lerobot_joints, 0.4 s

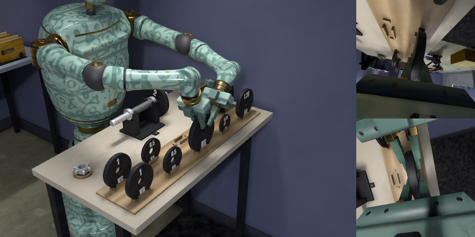R joints 99 14 -91 50 -100 90 -80, 649 -72 112, 2 35 -94, 100 -6 0, 18. L joints 91 4 -84 32 -78 81 82, 652 -28 102, -3 -72 -70, 100 -5 0, 18. Torso joints 274. Base. Camera 1300 -1138 809, -50 72 -48, 83 56 -2
{"right_j1.pos": 99.1, "right_j2.pos": 14.0, "right_j3.pos": -91.4, "right_j4.pos": 49.6, "right_j5.pos": -99.8, "right_j6.pos": 89.7, "right_j7.pos": -80.0, "right_grip.pos": 16, "left_j1.pos": 91.0, "left_j2.pos": 3.8, "left_j3.pos": -84.1, "left_j4.pos": 32.5, "left_j5.pos": -78.4, "left_j6.pos": 80.7, "left_j7.pos": 81.9, "left_grip.pos": 16, "t1.pos": 273.6, "forward.pos": 0.0, "left.pos": 0.0, "turn_left.pos": 0.0}

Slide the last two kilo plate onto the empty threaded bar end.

{"right_j1.pos": 99.6, "right_j2.pos": 14.1, "right_j3.pos": -91.4, "right_j4.pos": 49.9, "right_j5.pos": -99.7, "right_j6.pos": 90.2, "right_j7.pos": -79.9, "right_grip.pos": 0, "left_j1.pos": 91.4, "left_j2.pos": 4.6, "left_j3.pos": -84.1, "left_j4.pos": 34.3, "left_j5.pos": -78.6, "left_j6.pos": 80.1, "left_j7.pos": 83.3, "left_grip.pos": 0, "t1.pos": 273.7, "forward.pos": -0.1, "left.pos": 0.0, "turn_left.pos": 0.0}
